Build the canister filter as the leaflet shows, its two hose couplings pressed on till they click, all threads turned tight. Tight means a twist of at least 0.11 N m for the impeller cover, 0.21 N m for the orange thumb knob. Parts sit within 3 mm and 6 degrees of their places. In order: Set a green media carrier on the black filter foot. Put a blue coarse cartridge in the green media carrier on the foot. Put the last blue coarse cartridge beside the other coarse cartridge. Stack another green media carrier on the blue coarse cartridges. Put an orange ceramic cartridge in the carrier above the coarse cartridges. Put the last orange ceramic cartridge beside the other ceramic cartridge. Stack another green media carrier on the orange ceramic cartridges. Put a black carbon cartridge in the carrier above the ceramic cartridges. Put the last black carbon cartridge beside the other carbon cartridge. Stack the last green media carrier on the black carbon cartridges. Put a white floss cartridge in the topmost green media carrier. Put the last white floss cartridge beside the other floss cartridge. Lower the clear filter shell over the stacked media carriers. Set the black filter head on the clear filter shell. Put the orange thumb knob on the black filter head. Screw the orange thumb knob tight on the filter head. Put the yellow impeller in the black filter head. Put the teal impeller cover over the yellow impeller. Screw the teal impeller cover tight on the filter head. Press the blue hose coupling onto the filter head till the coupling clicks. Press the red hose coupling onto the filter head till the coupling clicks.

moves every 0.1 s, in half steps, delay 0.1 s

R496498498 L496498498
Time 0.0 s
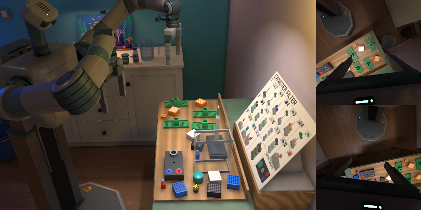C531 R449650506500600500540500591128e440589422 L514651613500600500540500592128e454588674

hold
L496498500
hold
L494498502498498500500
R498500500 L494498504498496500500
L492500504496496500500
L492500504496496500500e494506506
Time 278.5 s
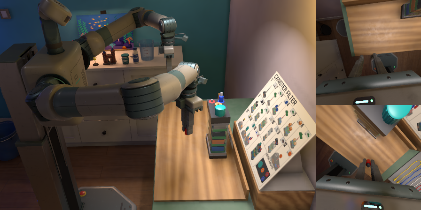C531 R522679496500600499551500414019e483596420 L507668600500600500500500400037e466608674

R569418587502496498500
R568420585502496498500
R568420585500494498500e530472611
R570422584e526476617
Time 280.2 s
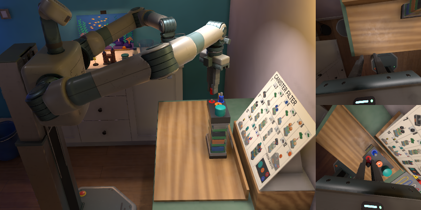C531 R552657532500600500556500417019e495590467 L507668600500600500500500400037e466608674

hold
hold
R496498496
hold
hold
R498498496
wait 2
R498510498
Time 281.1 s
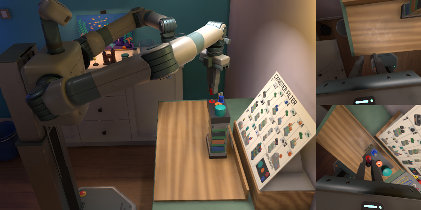C531 R552657531500600500556500417019e495590467 L507668600500600500500500400037e466608674

R498522498
R498530498
R498528498
R498522498
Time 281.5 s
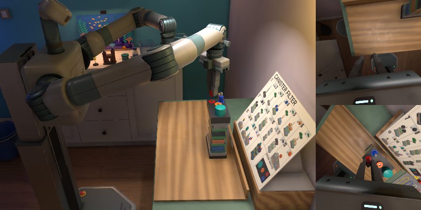C531 R552659531500600500556500417019e496591467 L507668600500600500500500400037e466608674

R498518498
R498516498
R498514498
R498510498
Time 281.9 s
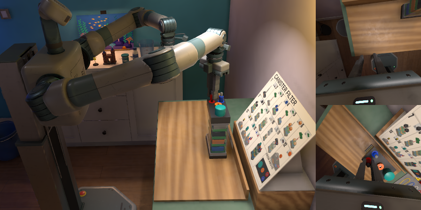C531 R552664531500600500556500417019e496593466 L507668600500600500500500400037e466608674

hold
R498504496
hold
hold
R498510496
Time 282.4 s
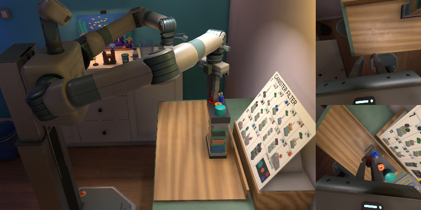C531 R552665532500600500556500417019e497594466 L507668600500600500500500400037e466608674

R498518496
R498524496
R498530496
R498534496
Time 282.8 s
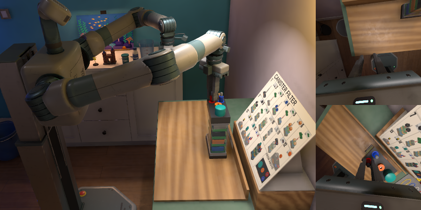C531 R552665532501600500556500417019e497594466 L507668600500600500500500400037e466608674

R498540496
R498540496
hold
hold
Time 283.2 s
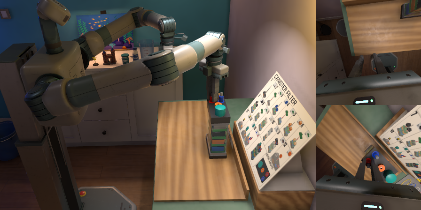C531 R552667532501600500556499417019e497595466 L507668600500600500500500400037e466608674

hold
hold
R498516496500500500490
R498510496
R498502496
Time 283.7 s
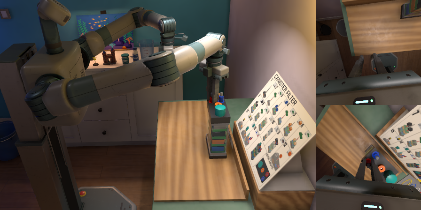C531 R552668532501600500556500417018e497596466 L507668600500600500500500400037e466608674

R498498496
R498496496
hold
hold
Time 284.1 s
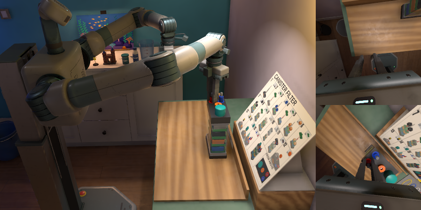C531 R552668532500600500556500417018e497595465 L507668600500600500500500400037e466608674

R498496496500500500512
hold
hold
hold
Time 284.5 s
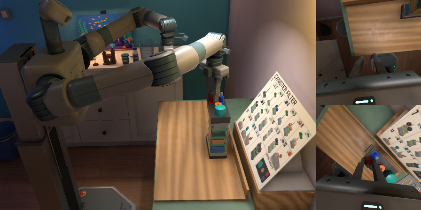C531 R552667531500600500556500417030e497595465 L507668600500600500500500400037e466608674

R498490500
R498476500
R498454498
R496432498
R488424493500500500540
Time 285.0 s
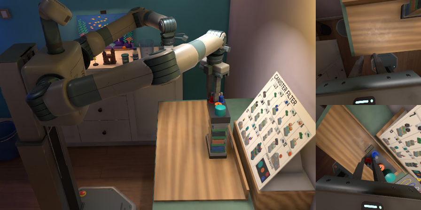C531 R552665531500600500556500417030e496594466 L507668600500600500500500400037e466608674

R471432487500500500540
R449448475500500500540
R422464460500500500521e477460433
R399470449
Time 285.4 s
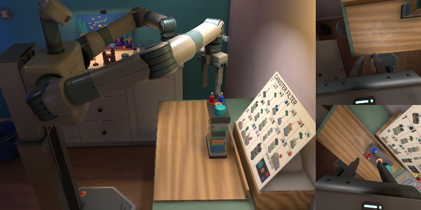C531 R548653530500600500556500417073e494587463 L507668600500600500500500400037e466608674

R385474444
R385476446
R393478449
R412482458
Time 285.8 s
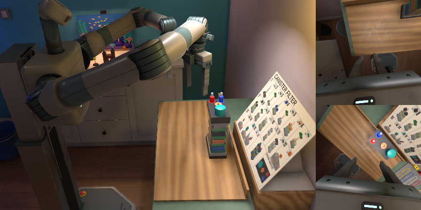C531 R530648521501600500556499417090e488579447 L507668599500600500500500400037e466608674

R432486467
R453490478
R469494486
R480496491
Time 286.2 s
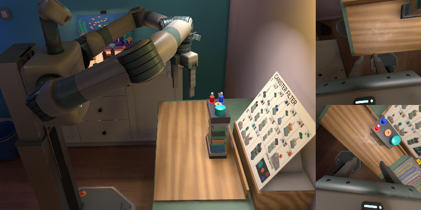C531 R518645515501600500556499417090e483576437 L507668600500600500500500400037e466608674

hold
R494498496
hold
hold
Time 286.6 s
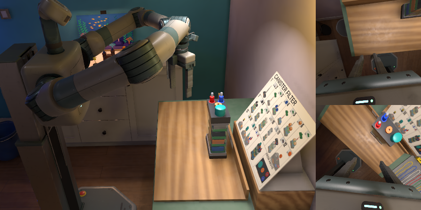C531 R516645514500600500556500417090e482576436 L507668600500600500500500400037e466608674

hold
hold
hold
hold
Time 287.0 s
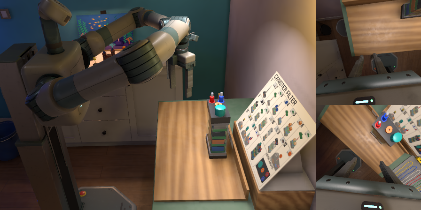C531 R516645514500600500556500417090e482576436 L507668600500600500500500400037e466608674

hold
hold
hold
hold
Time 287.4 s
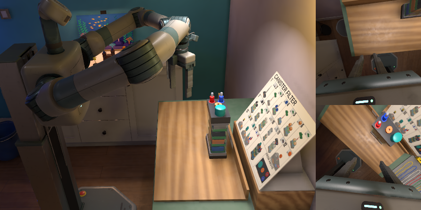C531 R516645514500600500556500417090e482576436 L507668600500600500500500400037e466608674

done
